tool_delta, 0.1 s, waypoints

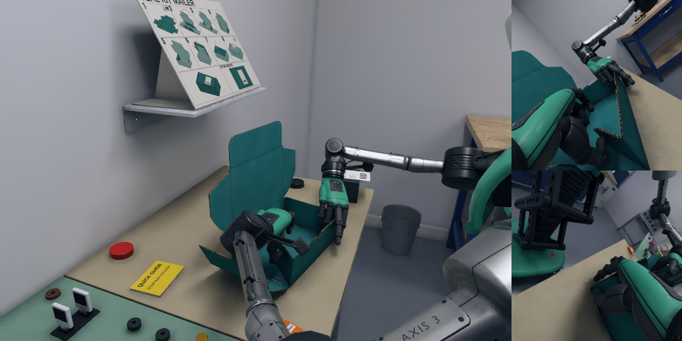R 212 502 842, -15 98 -10, 2 -9 -100, 48, tips 15 52 118, 20 86 127, 3 145 110, -12 57 121, -25 61 109. L 68 458 699, 18 89 41, -39 45 -80, 31, tips 16 -15 108, 16 -79 108, 6 -43 74, -10 -40 66, -21 -40 59. Base. Camera 521, 0 37 93, 100 -1 0

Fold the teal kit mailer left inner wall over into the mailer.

R500499505500502501486t498506497i500500500m500499501r501493497l500500500 L530479510500500500499t500500500m500500499r500500500l500500500 B500500500
